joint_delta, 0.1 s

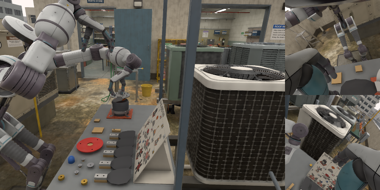R joints 130 53 -46 112 81 -115 50, 619 -274 563, 0 0 -100, 100 0 0, 119, tips 21 -14 152, 30 130 154, 6 130 155. L joints 134 15 -102 72 139 -97 -106, 712 -47 245, 0 1 -100, 95 31 1, 31, tips 21 -32 153, 34 -84 155, 9 -84 154. Torso joints 378. Base. Camera 752 -1294 637, 10 94 -31, 99 -10 2

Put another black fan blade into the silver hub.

R502500501499500500499500 L496481490513523646663500t500500500i500500500m500500500 T499 B500500500
